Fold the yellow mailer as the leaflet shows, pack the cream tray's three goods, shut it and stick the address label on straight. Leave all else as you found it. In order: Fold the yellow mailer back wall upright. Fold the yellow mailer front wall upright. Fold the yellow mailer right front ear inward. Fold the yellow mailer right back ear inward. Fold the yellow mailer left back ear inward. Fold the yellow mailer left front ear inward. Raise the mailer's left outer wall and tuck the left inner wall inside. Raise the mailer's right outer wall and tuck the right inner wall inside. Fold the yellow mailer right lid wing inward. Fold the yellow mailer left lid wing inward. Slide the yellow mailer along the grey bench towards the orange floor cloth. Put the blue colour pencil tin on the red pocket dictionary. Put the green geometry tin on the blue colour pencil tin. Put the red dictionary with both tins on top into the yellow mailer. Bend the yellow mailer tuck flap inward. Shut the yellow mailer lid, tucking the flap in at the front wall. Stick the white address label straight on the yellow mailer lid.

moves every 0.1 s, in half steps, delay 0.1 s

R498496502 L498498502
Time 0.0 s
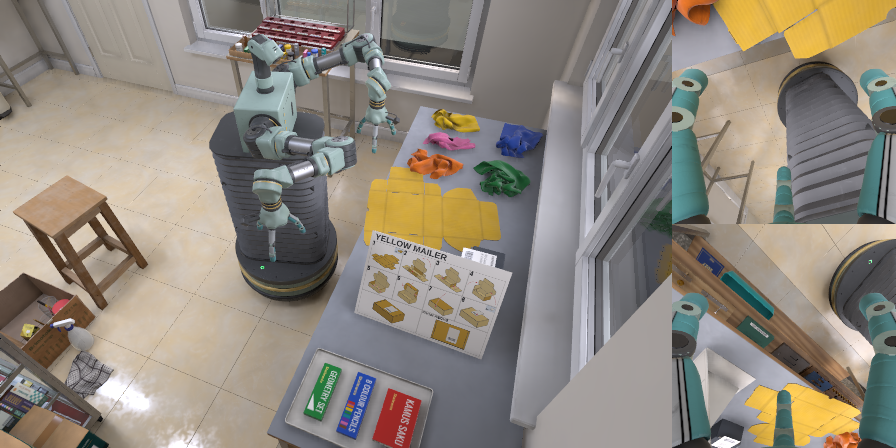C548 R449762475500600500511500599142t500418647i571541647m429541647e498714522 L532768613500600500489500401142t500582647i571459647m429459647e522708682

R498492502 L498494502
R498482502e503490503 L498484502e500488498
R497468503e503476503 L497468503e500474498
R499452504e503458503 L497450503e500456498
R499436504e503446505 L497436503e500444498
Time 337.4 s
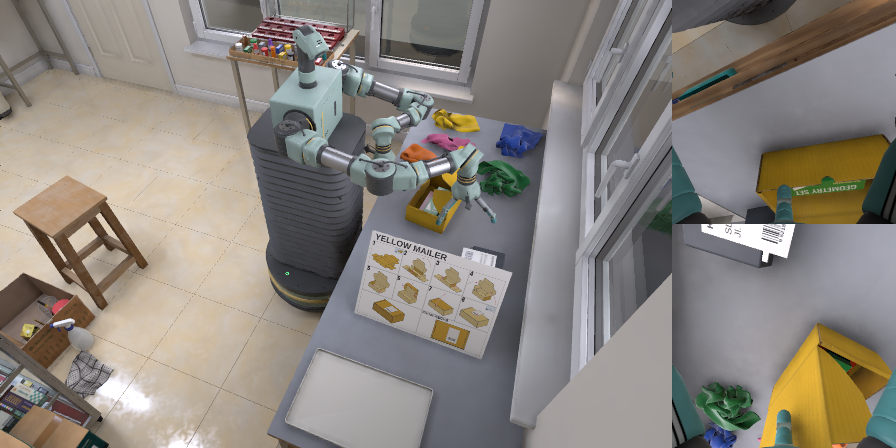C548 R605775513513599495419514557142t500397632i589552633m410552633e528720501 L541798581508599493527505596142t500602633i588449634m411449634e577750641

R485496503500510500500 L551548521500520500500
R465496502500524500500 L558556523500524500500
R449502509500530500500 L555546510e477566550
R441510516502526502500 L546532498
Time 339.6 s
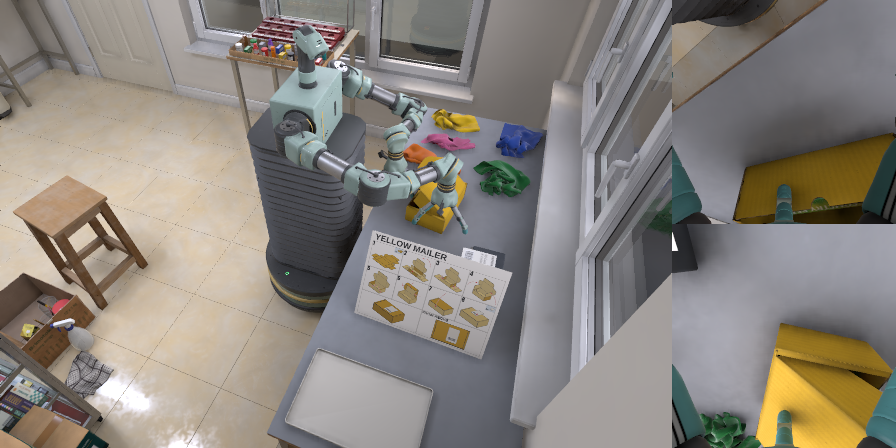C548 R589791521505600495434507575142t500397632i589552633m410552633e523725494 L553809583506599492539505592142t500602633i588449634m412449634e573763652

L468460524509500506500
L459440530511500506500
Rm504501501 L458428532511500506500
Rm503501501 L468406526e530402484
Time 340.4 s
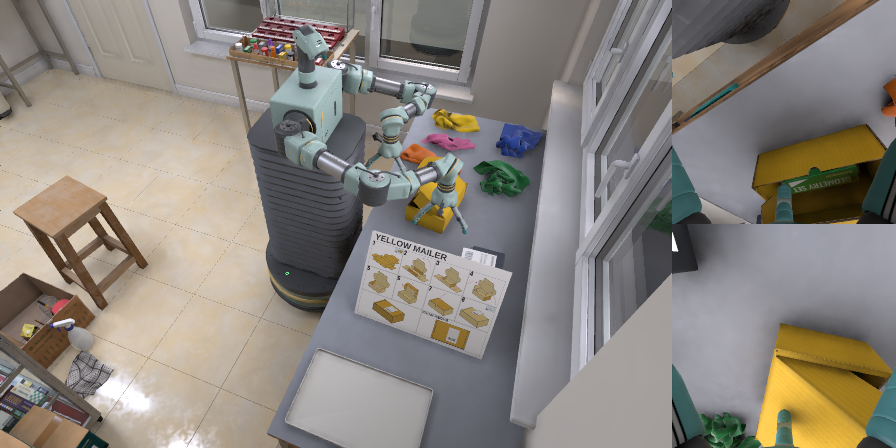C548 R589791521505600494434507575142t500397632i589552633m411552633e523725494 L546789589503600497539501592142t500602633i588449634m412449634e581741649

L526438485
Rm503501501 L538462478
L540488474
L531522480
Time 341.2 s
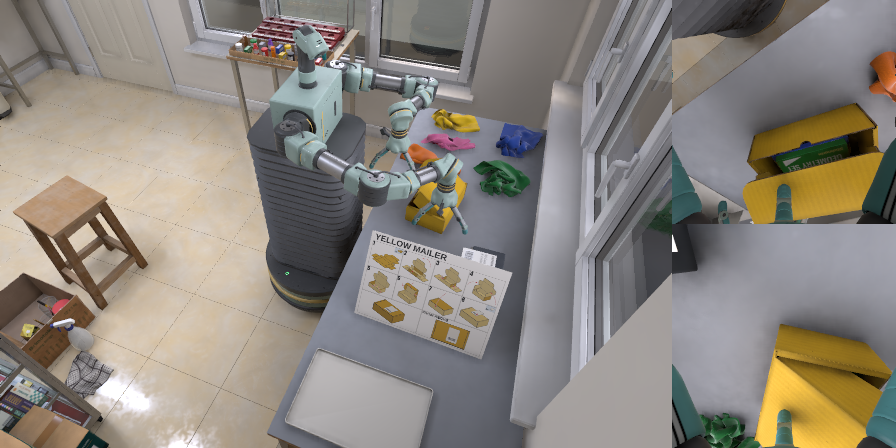C548 R589792521504600494434507575142t500397632i589552633m411552633e523725494 L553784585502600498539501592142t500602633i588449634m412449634e581737648

L526544483
Rm502500501 L526532485
Rm501499501 L521522488m498499499
L516514491m497499499
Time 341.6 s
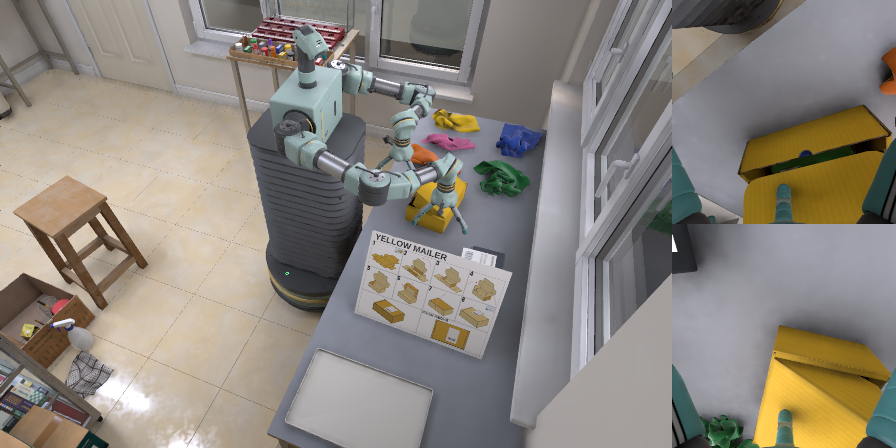C548 R589792521504600493433508574142t500397632i589552633m412552633e523725494 L557791583502600497539501592142t500602633i588449634m413449634e580745649

L509508496
R498498502m501501500 L504504499500498500500
L502500500m496501498
hold
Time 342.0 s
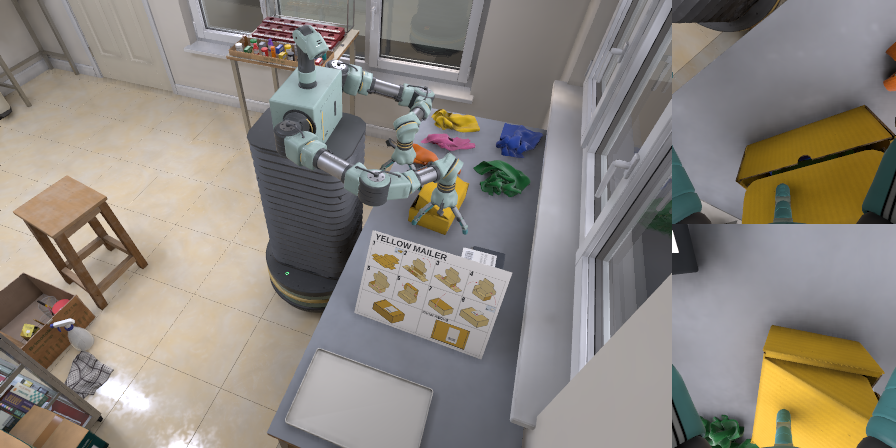C548 R589792521504600493434508574142t500397632i589552633m411551633e523725494 L559793582502600497540501592142t500602633i588449634m413448635e579747648

Lm496501497
Lm495501497
hold
Rm501502500 Lm495502497
L504498499
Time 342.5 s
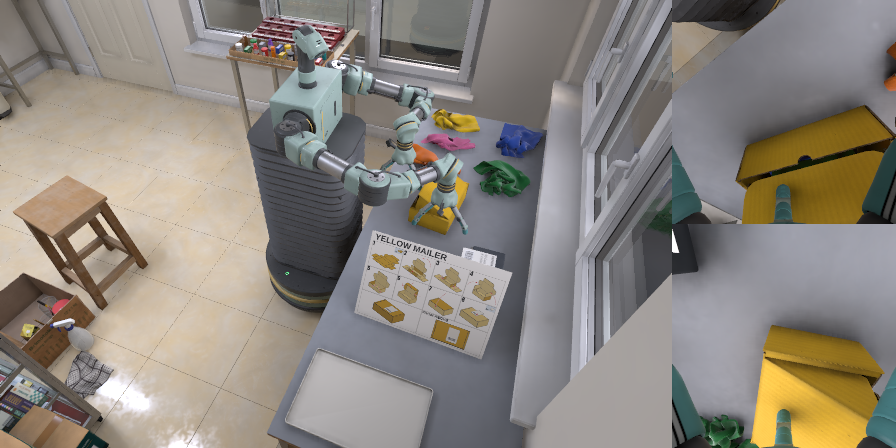C548 R589792521504600493433508574142t500397632i589552633m411551633e523725494 L559794582503600497540502592142t500602633i588449634m412448634e579748648

L509498498
L511498494m495501497
Rm501502500 L511498494
L509498496m494500497
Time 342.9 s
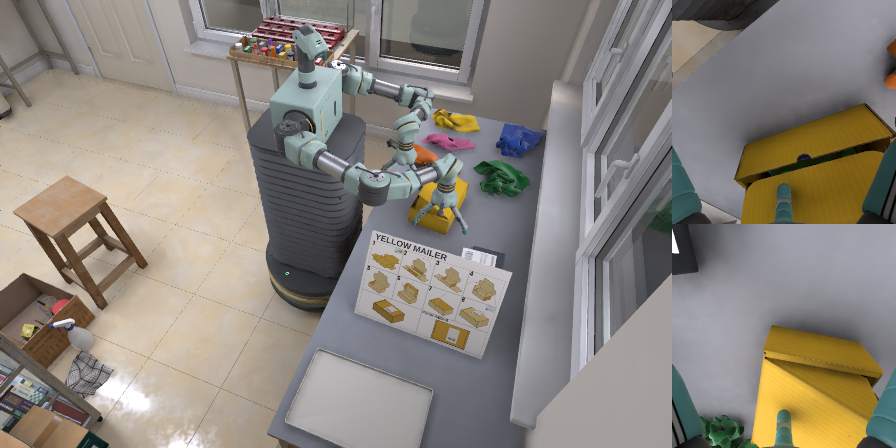C548 R589792521504600493434508574142t500397632i589552633m411551633e523725494 L560794581502600497540502592142t500602633i588449634m413450634e579748648

Lm493500496
hold
Rm501502500 Lm494499497
Lm495499497
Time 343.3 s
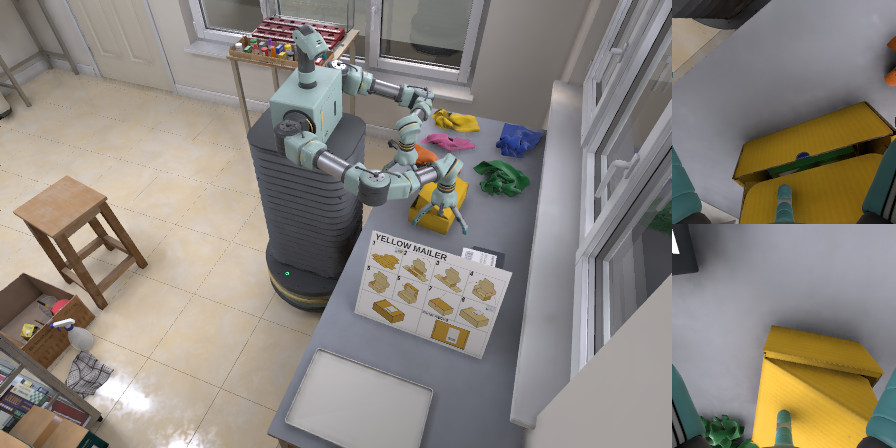C548 R589792521504600493434508574142t500397632i589552633m410552633e523725494 L561794580502600497540501592142t500602633i588449634m411450634e579748648

hold
hold
R508506500497496503500 L493512503e494522501
R512514501497494505500 L489526504
R501514506496494507500 L485530505m496499497
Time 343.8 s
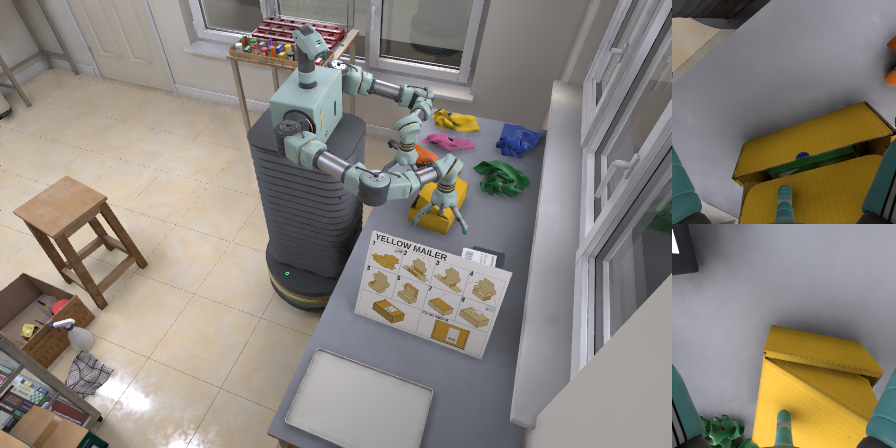C548 R589792521504600493434508574142t500397632i589552633m410552633e523725494 L561794580503600497540501592142t500602633i588449634m411450634e579748648

R483508513496498507500 L482520508m497498497
R469506518495502505500m501499500 L471502522
R463506520495502505500 L461486537m497498497
R460510522495502505500m502503500 L473480547500506500500m497497496
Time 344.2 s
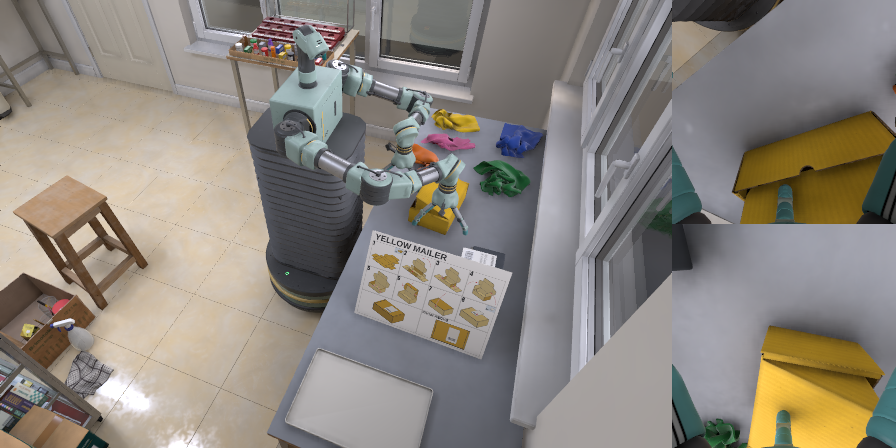C548 R589793522501600493433506574142t500397632i589552633m409550633e525726496 L558798581502600498539501592142t500602633i588449634m411450634e578752648

R463512520495500505500 L498480555500514500500m498498498
R465514519494502507500 L533480567502528500500m500499499e502502574
R468516517m501503500 L561478579502538500500m500499500e498504594
R475522513 L577476589502546500500e492508603
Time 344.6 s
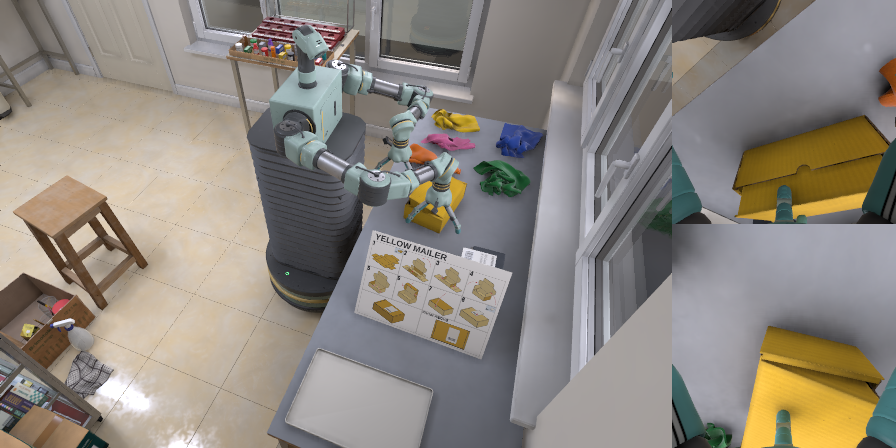C548 R583795525499600492434505575142t500397632i589552633m410551633e523725494 L557795589502600497545501590142t500602633i588449634m411449633e579749655

R481526510 L582474592502548500500e488504602
Rm503503501 L583474590502548500500m500501500e485504597
Rm504502501 L584472586504548501500e484502582
R496502501 L584474582504548501500e484500574
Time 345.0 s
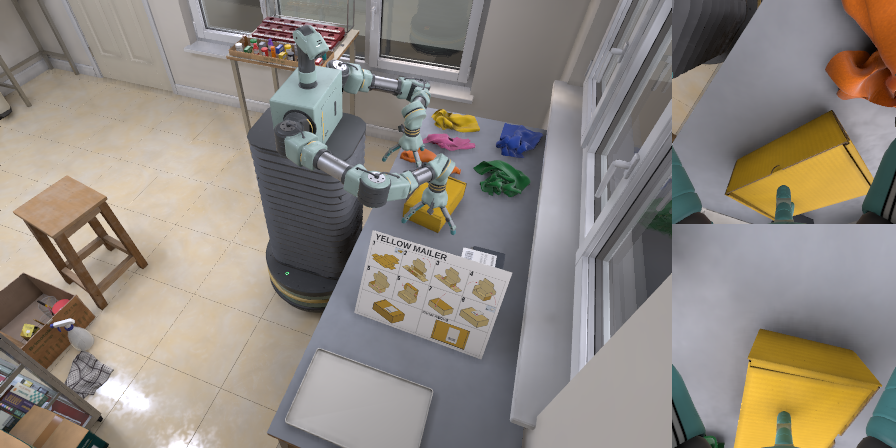C548 R581798526498600492435505575142t500397632i589552633m409553632e523727494 L569792603501600498565501576142t500602633i588449634m411448633e577750671

L585474580504550501500
Rm504501501 L587474579502550500500
L586474574502550500500e488484553
L575476561502544500500
